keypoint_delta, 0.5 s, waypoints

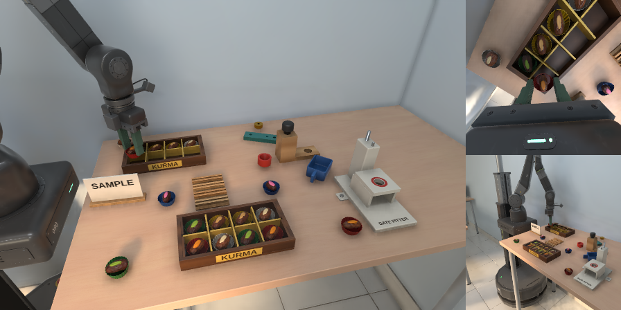R -278 420 634, 0 100 0, 83 0 -55, 41. Base. Camera 1286, -1 58 81, 100 2 0

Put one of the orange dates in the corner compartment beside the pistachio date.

R502501499503499498495499503 B500500500
